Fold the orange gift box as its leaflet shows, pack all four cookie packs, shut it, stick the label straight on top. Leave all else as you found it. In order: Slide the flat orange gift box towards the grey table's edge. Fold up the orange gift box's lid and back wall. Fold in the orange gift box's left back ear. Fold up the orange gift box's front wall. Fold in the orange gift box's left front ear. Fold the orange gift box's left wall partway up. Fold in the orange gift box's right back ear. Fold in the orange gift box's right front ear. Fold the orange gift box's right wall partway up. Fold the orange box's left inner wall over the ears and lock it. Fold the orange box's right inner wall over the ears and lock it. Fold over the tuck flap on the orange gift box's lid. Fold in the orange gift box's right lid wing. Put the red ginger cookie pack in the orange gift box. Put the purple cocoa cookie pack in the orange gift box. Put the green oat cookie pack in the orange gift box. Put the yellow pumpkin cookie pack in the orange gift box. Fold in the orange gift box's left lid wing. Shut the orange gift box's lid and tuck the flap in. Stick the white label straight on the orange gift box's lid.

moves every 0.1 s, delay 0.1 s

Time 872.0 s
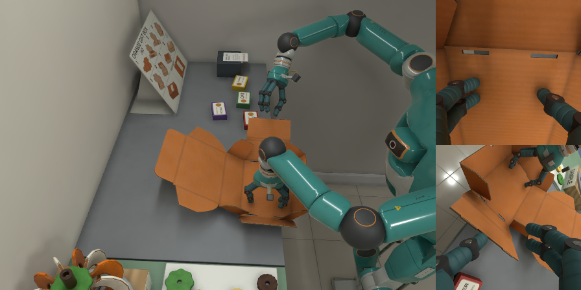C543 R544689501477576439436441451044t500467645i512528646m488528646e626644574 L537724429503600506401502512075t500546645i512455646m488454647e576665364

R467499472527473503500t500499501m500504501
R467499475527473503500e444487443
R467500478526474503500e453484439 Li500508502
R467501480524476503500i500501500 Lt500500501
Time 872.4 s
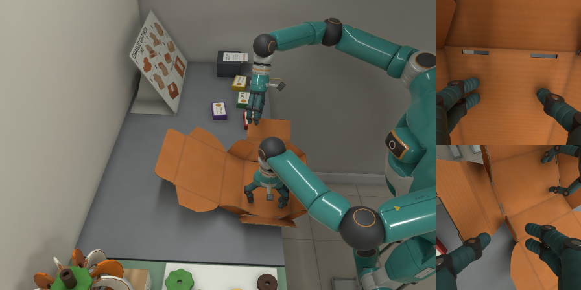C543 R531689491494594468467467411045t500468645i512530647m488530647e599642552 L537724429503600506401502512075t500546645i512455646m488454647e576665364

R473506484519481503500
R480517488514486502500
R488527494508493501500
R493531496
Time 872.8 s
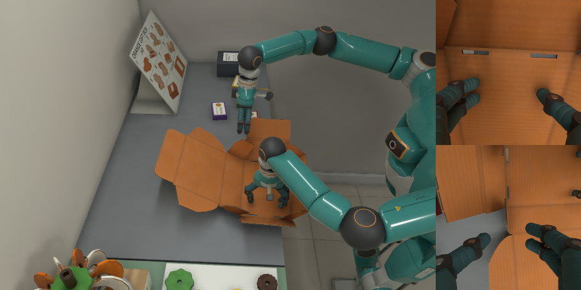C543 R521693485496600491492491401045t500468645i512530647m488530647e586640530 L537724429502600506401502512075t500546646i512455647m488454647e576665364

R497522499
hold
hold
Li500508501
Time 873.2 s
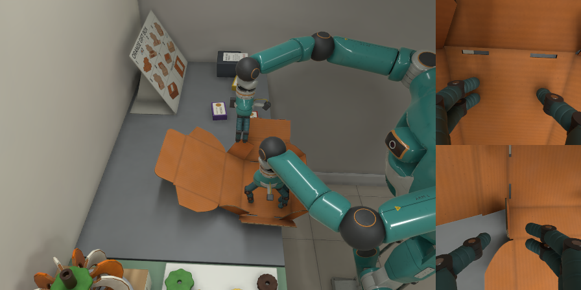C543 R520700484496600493493492401045t500468645i512530647m488530647e585644528 L537724429502600506401502512075t500546646i512455647m488454647e576665364

R498502500 Lt500501500
R498507500500500499500t500505500i500495500m500495500
R497516499500500498500
R497523498499500496500t500505500i500495500m500495500
R497525498499500496500t500505500i500495500m500495500 Li500507502
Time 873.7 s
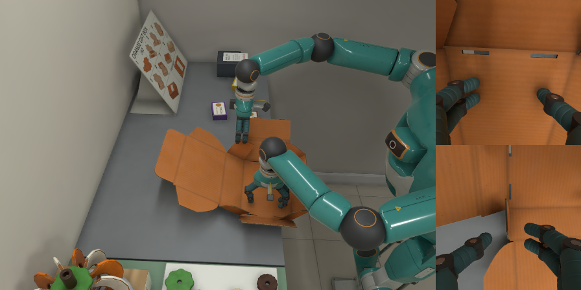C543 R520703484497600492493492401039t500471645i512528647m488527647e585645527 L537724429502600506401501512075t500547646i512455646m488454647e576665364

R497522499500500497500t500505500i500495500m500495500
R497517499501500497500t500505500i500495500m500495500 Lt500500499
R498510499t500505500i500495500m500495500
R498505498502501499500t500505500i500495500m500495500
